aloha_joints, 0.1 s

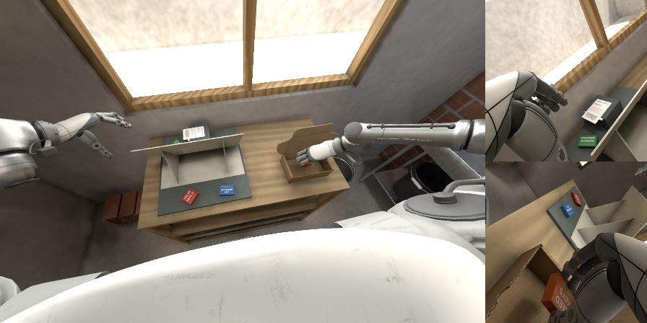R joints 32 85 -68 112 126 -26 -103, 464 -385 889, 34 7 -94, -4 100 6, 38, tips 14 23 134, 25 79 135, 6 76 135, -12 73 132. L joints 54 99 -82 130 35 -9 62, 542 330 1114, 14 -27 -95, -86 44 -25, 100, tips 9 7 134, 25 -109 136, 6 -109 135, -11 -110 132. Torso joints 852. Base. Head -11 58. Camera 122 -13 1536, 52 -10 -85, -19 -98 0
[0.936, 1.736, -1.438, 2.261, 0.611, -0.157, 1.077, 0.96, 0.009, 0.007, 0.134, 0.025, -0.109, 0.136, 0.006, -0.109, 0.135, -0.011, -0.110, 0.132, 0.560, 1.490, -1.185, 1.959, 2.201, -0.448, -1.790, 0.37, 0.014, 0.023, 0.134, 0.025, 0.079, 0.135, 0.006, 0.076, 0.135, -0.012, 0.073, 0.132, 0.852, 0.000, 0.000, 0.000, -0.191, 1.012]

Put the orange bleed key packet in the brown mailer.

[0.937, 1.736, -1.438, 2.261, 0.611, -0.157, 1.077, 0.96, 0.009, 0.007, 0.134, 0.025, -0.109, 0.136, 0.006, -0.110, 0.135, -0.011, -0.110, 0.132, 0.559, 1.486, -1.185, 1.956, 2.201, -0.448, -1.791, 0.22, 0.012, 0.035, 0.131, 0.024, 0.070, 0.134, 0.007, 0.074, 0.135, -0.012, 0.073, 0.132, 0.852, 0.000, 0.000, 0.000, -0.191, 1.012]
